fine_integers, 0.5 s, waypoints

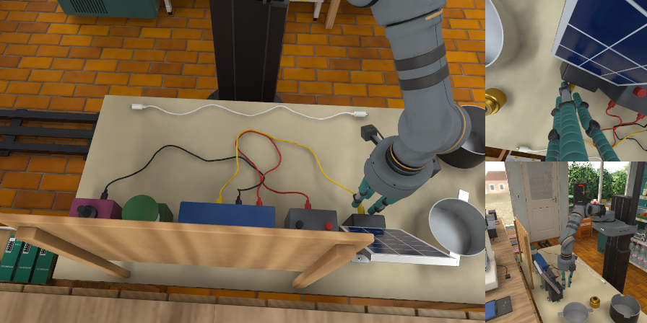R 571 391 66, 4 0 -100, 97 -24 4, 27. Base. Camera 866 170 776, -43 -9 -90, -20 98 0
57148,39099,6605,24567,19185,590,2702,0,0,0

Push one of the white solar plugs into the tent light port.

54145,30041,9194,24566,19195,549,3604,-1,21,0
